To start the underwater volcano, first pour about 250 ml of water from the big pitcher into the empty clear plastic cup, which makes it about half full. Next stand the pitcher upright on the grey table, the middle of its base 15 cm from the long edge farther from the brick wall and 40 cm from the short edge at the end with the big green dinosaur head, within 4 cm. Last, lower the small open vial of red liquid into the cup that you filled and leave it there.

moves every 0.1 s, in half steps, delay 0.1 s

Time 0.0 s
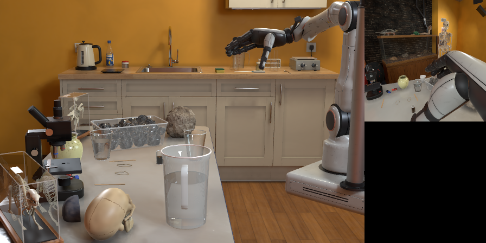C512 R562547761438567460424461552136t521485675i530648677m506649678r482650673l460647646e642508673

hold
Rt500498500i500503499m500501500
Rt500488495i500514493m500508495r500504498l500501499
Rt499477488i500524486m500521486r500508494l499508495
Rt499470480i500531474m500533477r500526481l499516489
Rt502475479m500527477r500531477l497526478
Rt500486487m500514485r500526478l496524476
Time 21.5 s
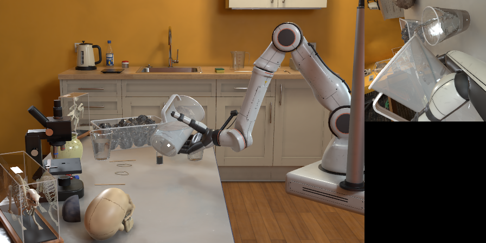C512 R488613743411458515479569570132t515495677i530655671m503641678r482644673l460649644e591526694

hold
hold
R503490499497500501500
hold
hold
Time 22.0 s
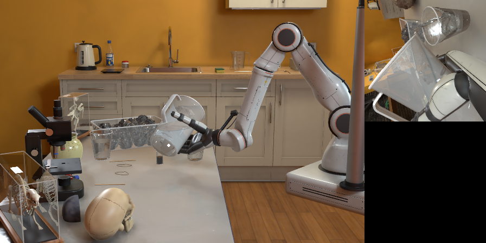C512 R489612743411458515479569569132t515495677i530655671m503641678r482644673l460649644e591525694

hold
hold
R500492500
hold
hold
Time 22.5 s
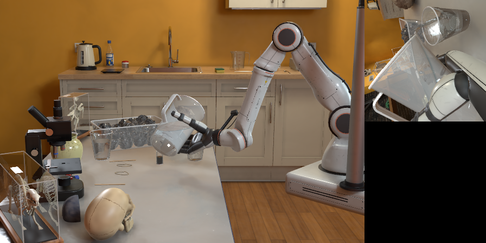C512 R488612743411458515479569569132t515495677i530655671m503641678r482644673l460649644e591525694

hold
hold
R502494501499500497500
R502496501502500497500
R502498501507500493500
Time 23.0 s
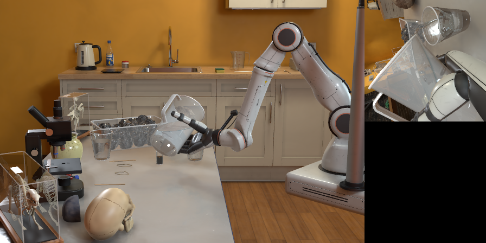C512 R488613743410458515480569570132t515495677i530655671m503641678r482644673l460649644e591525694

R502502501512500489500
R503502502513500487500
R503502502514500485500
R503498499514500485500
R503494499514500485500
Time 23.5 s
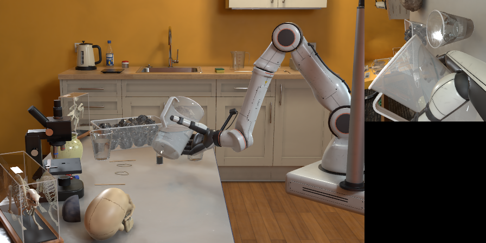C512 R488616743406467509487561578132t515495677i530655671m503641678r482644673l460649644e591525695

R501490498512500489500
R500490500507500493500
R500492500503500495500
hold
hold
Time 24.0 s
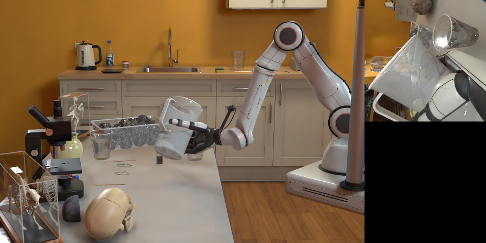C512 R488616743404474507491554584132t515495677i530655671m503641678r482644673l460649644e592524695

hold
hold
hold
hold
hold
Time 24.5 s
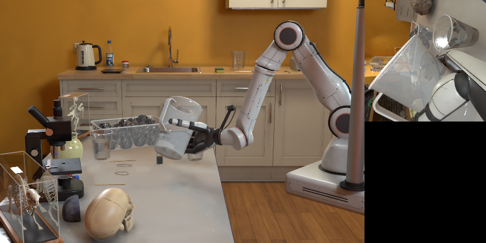C512 R488616743404474507491554583132t515495677i530655671m503641678r482644673l460649644e592524695

hold
hold
hold
hold
R500486500501502498500
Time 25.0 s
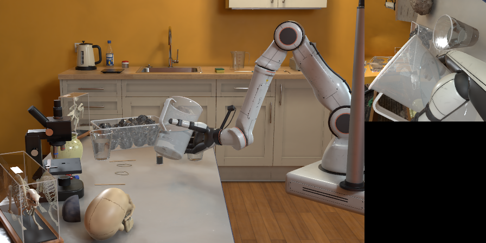C512 R488616743404474507491554583132t515495677i530655671m503641678r482644673l460649644e592524695

R497478498504502498500
R490464494510500495500
R484452492515502491500
R479438489519504489500
R477428480523502486500
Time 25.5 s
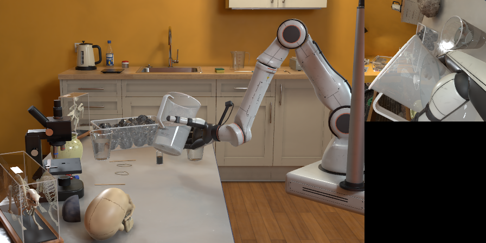C512 R485609742403479506496546589132t515495677i530655671m503641678r482644673l460649644e597521691

R476426470526502486500
R478428457527502484500
R485440438526500486500
R492450419524498485500
R501470406520498487500
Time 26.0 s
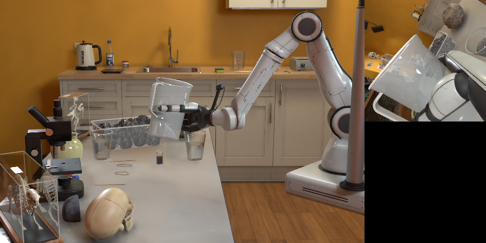C512 R480593727400493504503521598132t515495677i529655671m503641678r482644673l460649644e607515683

R506484402515496491500
R509494401513494491500
R510494402513494491500
R513498402513494491500
R513502402510492492500
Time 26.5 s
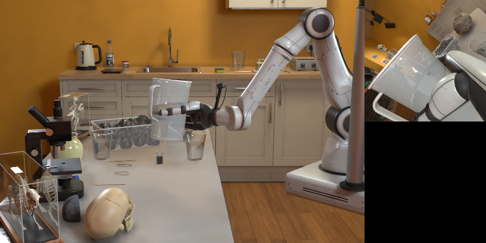C512 R482592703400502502502509600132t515495677i529655671m503640678r482644673l460649644e611514674

R512506400510492492500
R511514405509494494500
R513526406508494495500
R515534410505492496500
R516544415504492498500
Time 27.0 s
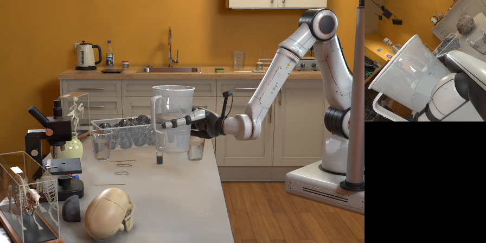C512 R485598677400508499499501600132t515495677i529655671m503640678r482644673l460649644e607516665

R519552419
R518560424501494498500
R515560429500494500500
R515564436498494499500
R514564445498494499500
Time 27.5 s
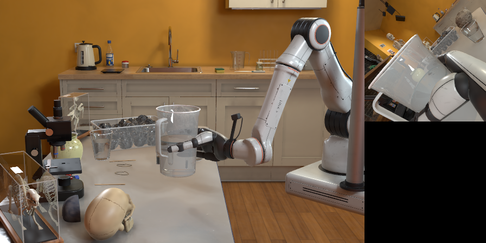C512 R489614656400508496496500600132t516495677i529655671m503640678r482644673l460649644e597525650

R511560469
R505552489
R503538502
R503526502
R503516502
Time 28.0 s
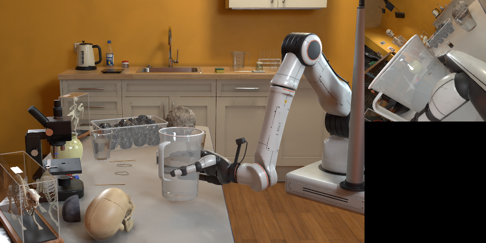C512 R491629650400507494494501600132t516495677i529655671m503640678r482643673l460649644e589535642

R503512499
hold
hold
hold
R502494501
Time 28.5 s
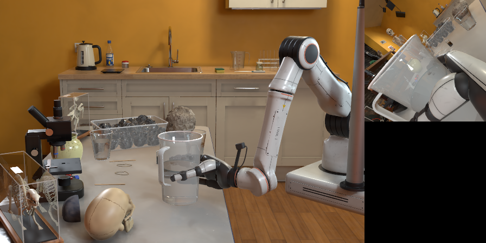C512 R490632649401508493493500600131t517495677i530655671m504640678r483643673l460649644e588536642

hold
hold
hold
R502494501
hold
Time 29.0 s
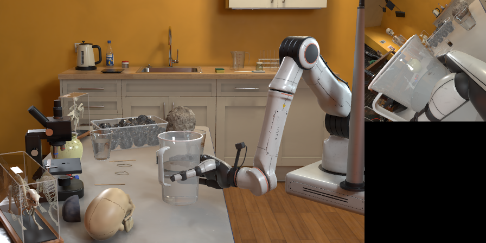C512 R490632649401508494494500600131t516495677i530655671m504640678r483644673l460649644e588536642

hold
hold
Rr500496501
R502498501500500500500t505520503i500492503m502490499r500499500l500502499
Rt503502500i499500500m502505496r500509496l500507496
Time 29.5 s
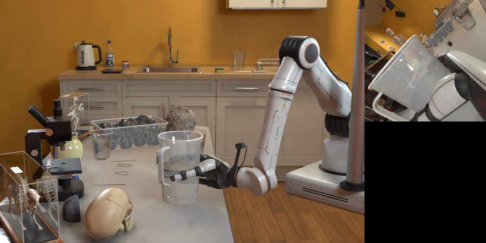C512 R490632649401508494494500600131t516495677i530655671m504640678r482644673l460649644e588536642

Rt504481493i500507497m502512495r500519491l500511492
Rt508474490i500509496m502521493l500510493
R502500501t501476489i501509496m500520493r500512494
Rt500489494i500504498m500512495
hold
